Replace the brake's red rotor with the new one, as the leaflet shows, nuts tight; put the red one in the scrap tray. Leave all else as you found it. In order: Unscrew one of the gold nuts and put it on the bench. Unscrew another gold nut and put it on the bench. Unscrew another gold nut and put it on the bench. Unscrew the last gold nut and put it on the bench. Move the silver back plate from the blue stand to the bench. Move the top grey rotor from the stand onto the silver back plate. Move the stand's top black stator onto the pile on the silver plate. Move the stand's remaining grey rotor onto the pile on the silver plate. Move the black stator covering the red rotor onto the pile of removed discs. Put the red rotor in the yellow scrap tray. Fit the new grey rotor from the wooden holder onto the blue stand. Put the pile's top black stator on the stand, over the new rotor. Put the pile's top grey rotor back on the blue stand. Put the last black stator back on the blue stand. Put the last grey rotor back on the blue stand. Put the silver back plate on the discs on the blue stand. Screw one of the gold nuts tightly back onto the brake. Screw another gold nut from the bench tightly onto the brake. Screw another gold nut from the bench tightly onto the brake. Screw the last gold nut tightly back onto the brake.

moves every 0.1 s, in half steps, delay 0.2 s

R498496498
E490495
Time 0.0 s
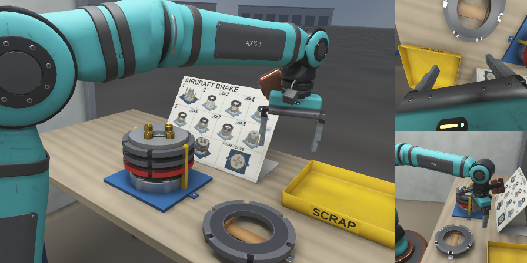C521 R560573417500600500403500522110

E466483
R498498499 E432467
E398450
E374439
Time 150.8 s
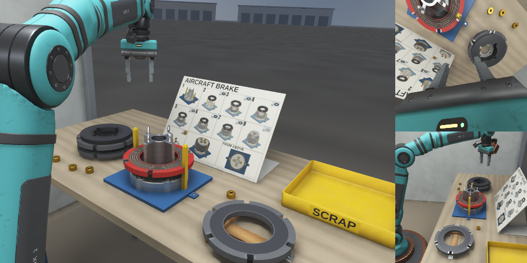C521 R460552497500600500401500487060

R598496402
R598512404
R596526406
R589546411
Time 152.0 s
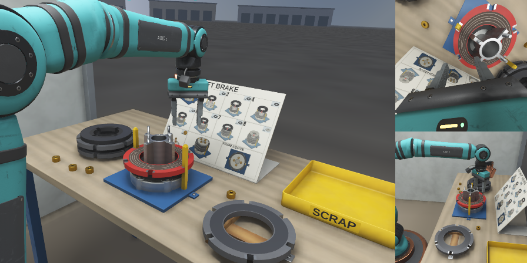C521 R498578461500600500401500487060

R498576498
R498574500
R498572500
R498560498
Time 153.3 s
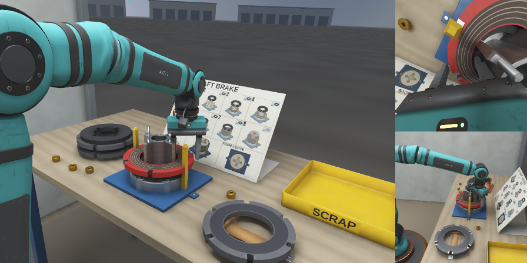C521 R498604461500600500401500487059

R498496500500500500490
R498486500500500500490
R498472498
R498452498
R498434498
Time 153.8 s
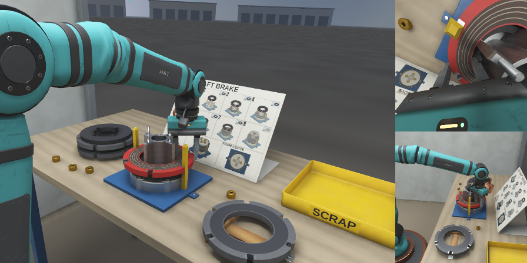C521 R498603461500600500401500486048

R498422498
R498420498
R498420498
R498424498
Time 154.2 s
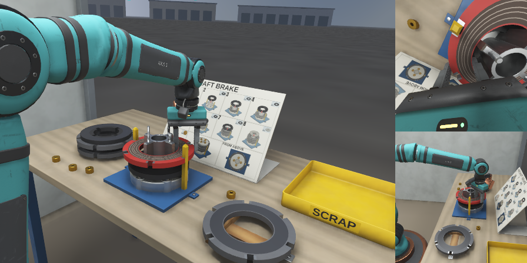C521 R498595461501600500401501486048

R498426500
R500426500
R508434497
R523442493
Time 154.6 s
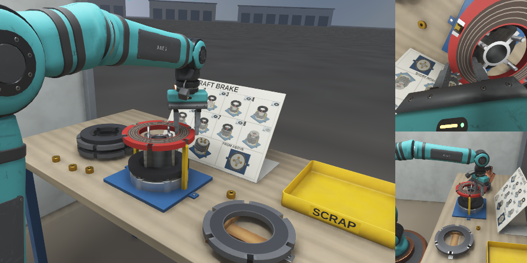C521 R498582461501600500401501486048

R558458488
R594474481
R622486477
R635492472
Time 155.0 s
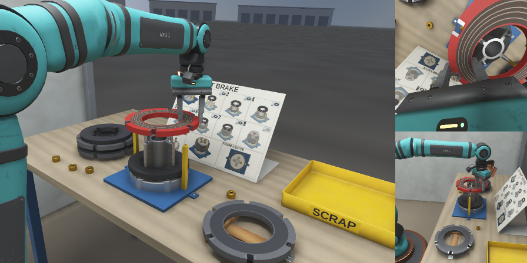C521 R502572460501600500401501486048

R637494473
R637494473
R637496473
R637494473
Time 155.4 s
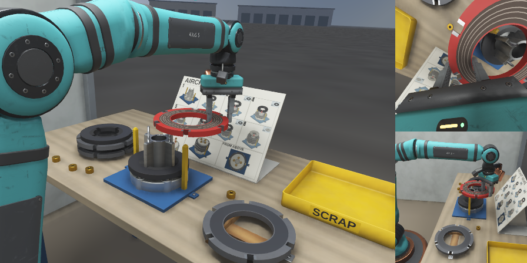C521 R525571456501600500401501486048

R637496473
R637496473
R637498473
R637498473
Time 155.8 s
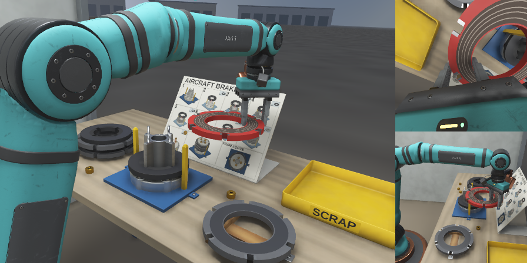C521 R549571452501600500401501486048

R637500475
R637504475
R635510474
R635516474
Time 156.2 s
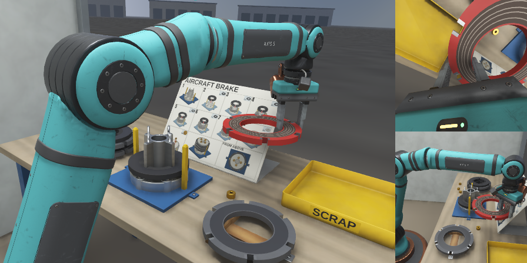C521 R573572447501600500401501486048

R633522474
R633528474
R629540475
R623550475
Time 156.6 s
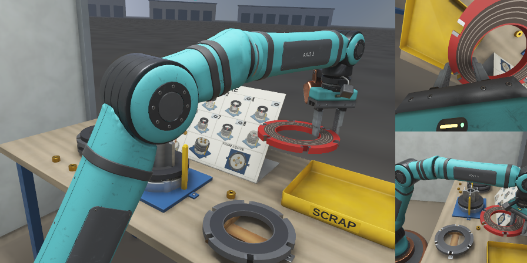C521 R597575443501600500401501486048

R614566477
R602580480
R579598485
R556606489
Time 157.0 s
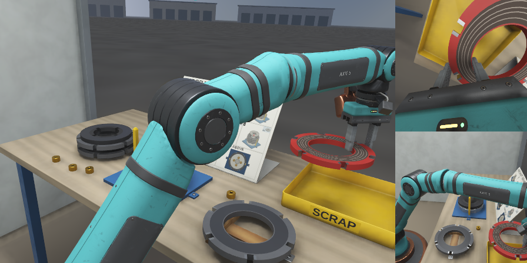C521 R619584439501600500401501486048

R529590492499500504500
R513564496
R500530498
R496510499
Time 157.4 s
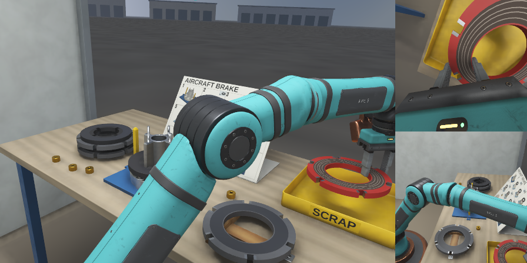C521 R632602437502600500401502487048

hold
hold
R496494497499500504500
R496496499
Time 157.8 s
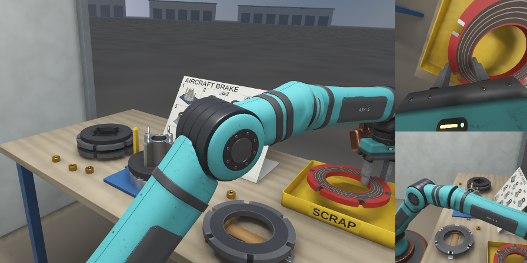C521 R632607437501600500401501487048

R496510499
R494526499
R494548499499500504500
R494558497
R496552497
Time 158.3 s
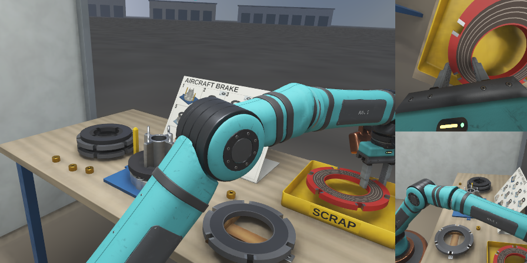C521 R632611437501600500401501487048

R498538498
R496516497
hold
hold
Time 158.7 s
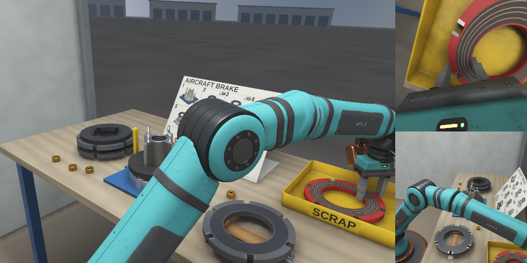C521 R632620437500600500401500487048

R496500499500500500510
hold
hold
hold
R498496498
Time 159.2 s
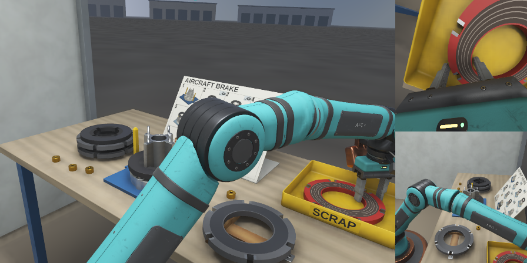C521 R632621437501600500401501486058

R498484498
R498472500
R498454500
R498440500
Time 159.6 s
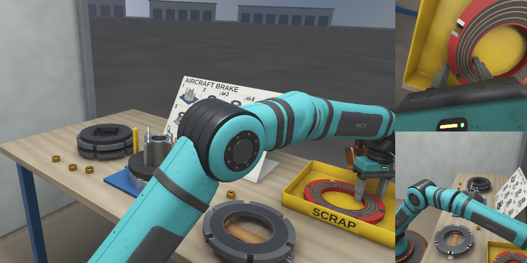C521 R632620437500600500401500486058

R495436495
R485438492
R455454476
R425468459500500500506
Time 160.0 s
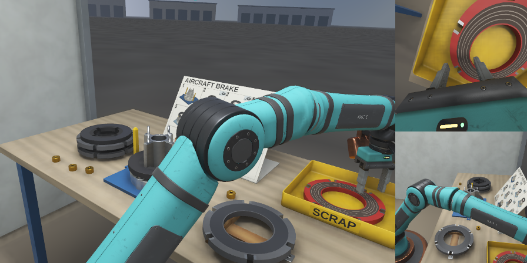C521 R632613437500600500401500486058

R395482443
R381490437
R375496437
R376496435
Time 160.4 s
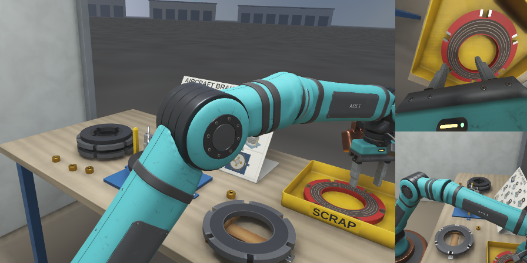C521 R621606431500600500401500486064

R376496434
R376496433
R376496435500502500500
R376496435
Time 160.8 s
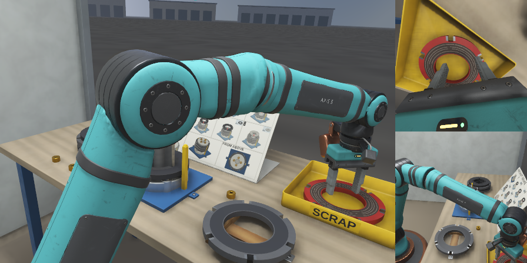C521 R600606420500600500401500486064

R376496435
R376498433
R379504436
R389512441
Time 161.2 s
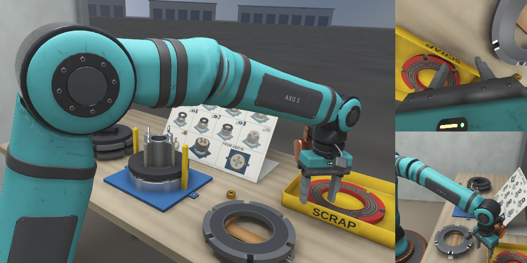C521 R579606409501600500401501487064

R415522457
R447528473
R475522487
hold
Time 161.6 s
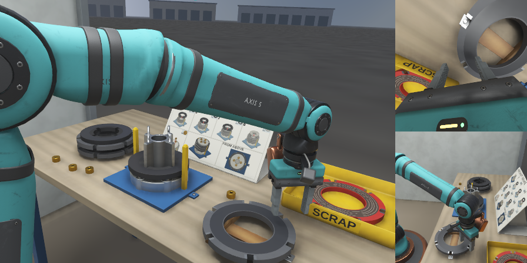C521 R559608399501600500401501487064

hold
hold
hold
R498506500
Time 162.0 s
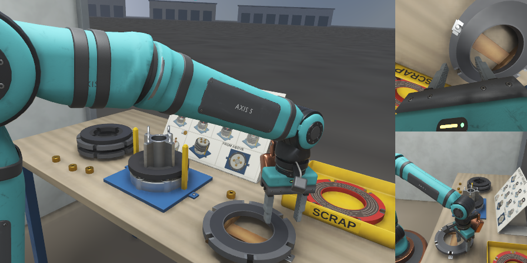C521 R557611397500600500401500487064

R498518498
R498526498
R500526498500498500500
R498518498
R498508500
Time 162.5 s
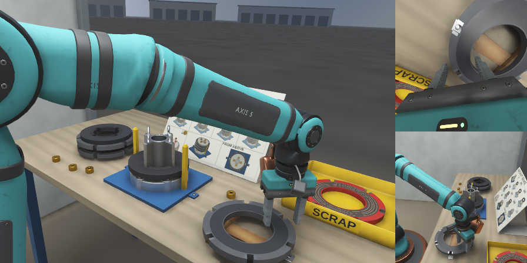C521 R557614397500600500401500487064

hold
hold
R498498498500500500460
R498498498500500500460
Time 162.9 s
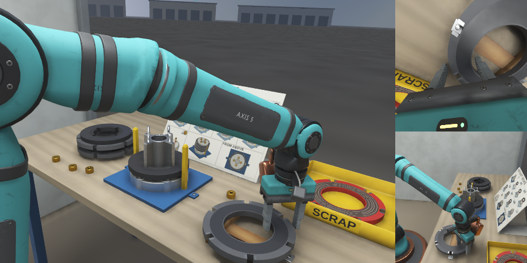C521 R557616397500600500401500486064

R498498498500500500460
R498496500500500500490
R498492500500500500490
R498482500500500500490
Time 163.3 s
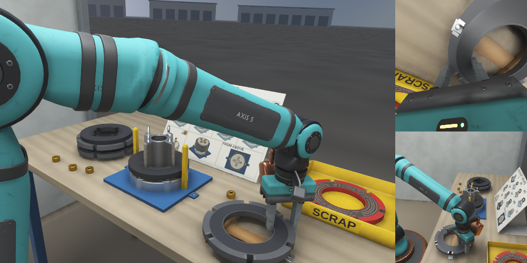C521 R557616397500600500401500486048

R498460500
R496434499
R494406503
R489382509
R479370519
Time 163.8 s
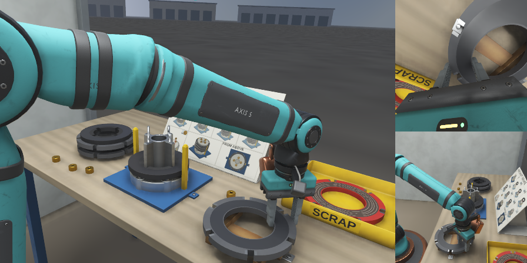C521 R557612397501600500401501486048

R468370530
R456382544
R442398559
R430416571
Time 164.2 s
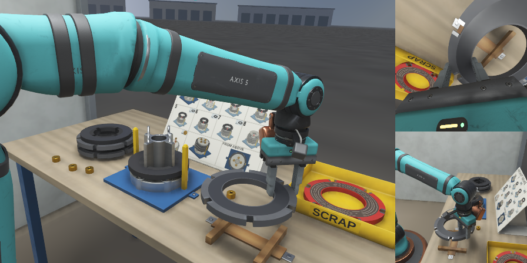C521 R554592400501600500401501487048

R420436582
R413456589
R411472593
R409484595
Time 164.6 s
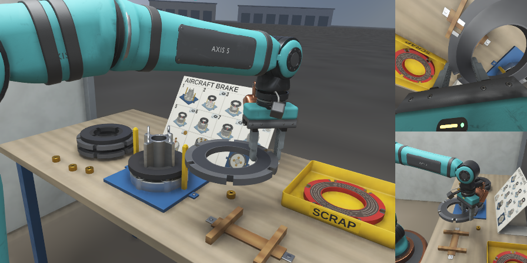C521 R543577412502600500401501487048

R409490595
R407494595
R407496597
R407498597
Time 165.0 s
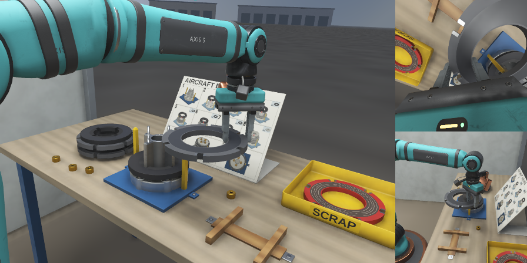C521 R528574428502600499401502487048

R407498597
R407498595
R409498591
R425506577501500504500
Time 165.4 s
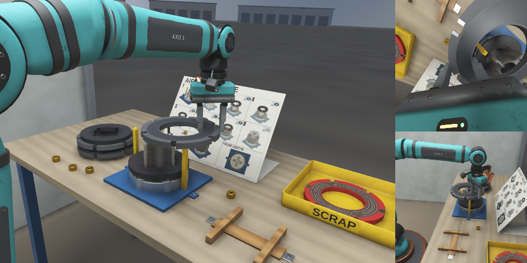C521 R513574445502600499401502487048

R447514553
R470514528
R487510510
hold
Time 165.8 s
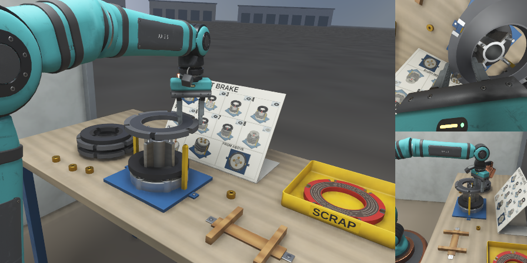C521 R500575459502600500401502487048

hold
hold
R498494500499500504500
R498500500499500506500
R498510498
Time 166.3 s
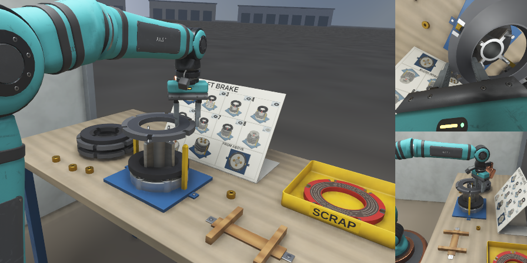C521 R498577461501600500401501487048

R498522498
R496528497
R496532497499498504500
R496534497
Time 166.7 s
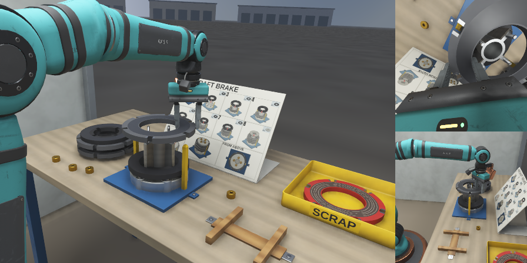C521 R499579461500600500401500487048

R498536498
R496542497
R496546499
R496548497
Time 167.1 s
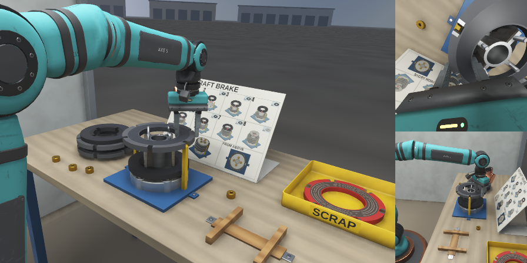C521 R498586461500600500401500486048

R498550498
R498550498
R498544498
R496534497
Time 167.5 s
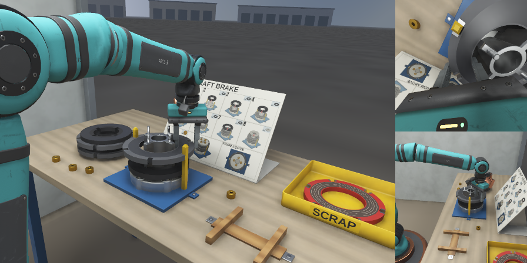C521 R498595461500600500401500486048

R496520497
hold
R498498500
hold
